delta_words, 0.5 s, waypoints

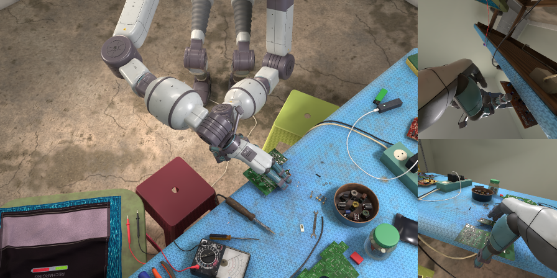R 200 1381 823, 42 90 13, 65 -20 -74, 119, tips 21 -12 152, 30 128 154, 6 128 155. L 102 1382 899, 55 -58 -60, 74 0 67, 12, tips 24 -35 133, 26 -81 135, 8 -54 93. Camera 1397, 0 83 56, 100 0 0

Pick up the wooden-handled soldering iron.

R up 7t500498499i500502499m500502500 L right 0 open 1t500501500i500500500m500500500
